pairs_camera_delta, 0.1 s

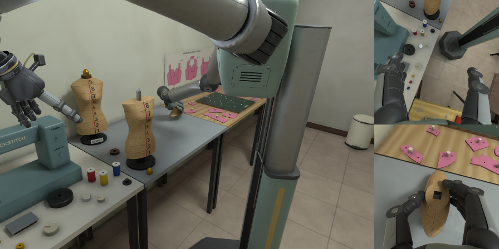R -71 -107 1703, 30 37 88, 94 4 -34, 48, tips 0 -33 144, 23 20 144, 0 33 147, -23 34 147. L -345 -19 642, 22 63 74, 95 4 -32, 126, tips 0 76 145, 23 -74 147, 0 -74 147, -23 -74 146. Base. Camera 674, 5 -91 -41

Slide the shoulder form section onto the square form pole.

R: position x=-14 y=-19 z=-29 rotation rx=+0.3 ry=-6.4 rz=-2.9 grip=-15 thumb thumb_x=+0 thumb_y=+21 thumb_z=-6 index index_x=+0 index_y=+0 index_z=+0 middle middle_x=+0 middle_y=-15 middle_z=-3 ring ring_x=+0 ring_y=-17 ring_z=-3 | L: position x=+0 y=+0 z=+0 rotation rx=+0.0 ry=+0.0 rz=+0.1 thumb thumb_x=+0 thumb_y=-1 thumb_z=+0 index index_x=+0 index_y=-1 index_z=-1 ring ring_x=+0 ring_y=+0 ring_z=+0 | base forward=+0 left=+0 turn_left=+0.0
